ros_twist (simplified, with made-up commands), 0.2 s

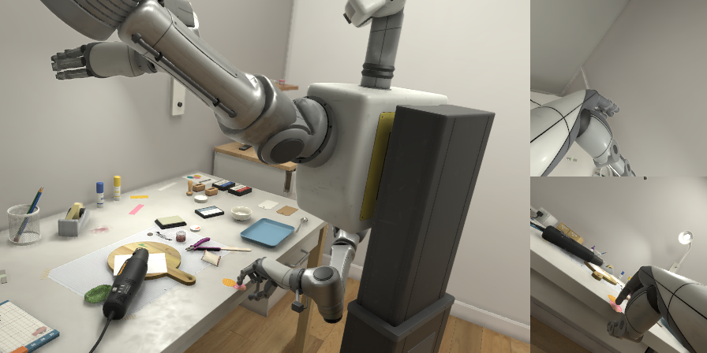R 267 107 4, 59 20 -78, 74 26 63, 19, tips 14 25 134, 17 73 136, 7 47 80, -11 43 72. L 478 445 562, 97 2 -24, 5 -99 10, 104, tips 9 10 133, 25 -112 135, 7 -113 135, -11 -113 131. Camera -461 752 634, 70 -64 -30, -64 -76 11

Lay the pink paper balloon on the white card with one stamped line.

right_twist: {linear: {x: 0.014, y: 0.003, z: 0.003}, angular: {x: 0.01, y: -0.05, z: 0.00}}
right_gripper: {position: 0.014}
right_thumb: {thumb_x: 0.001, thumb_y: 0.011, thumb_z: 0.002}
right_index: {index_x: -0.002, index_y: -0.013, index_z: 0.000}
right_middle: {middle_x: 0.000, middle_y: 0.000, middle_z: 0.000}
right_ring: {ring_x: 0.000, ring_y: 0.000, ring_z: 0.000}
left_twist: {linear: {x: 0.000, y: 0.000, z: 0.000}, angular: {x: 0.00, y: 0.00, z: 0.00}}
left_gripper: {position: 0.104}
left_thumb: {thumb_x: 0.000, thumb_y: 0.000, thumb_z: 0.000}
left_index: {index_x: 0.000, index_y: 0.000, index_z: 0.000}
left_middle: {middle_x: 0.000, middle_y: 0.000, middle_z: 0.000}
left_ring: {ring_x: 0.000, ring_y: 0.000, ring_z: 0.000}
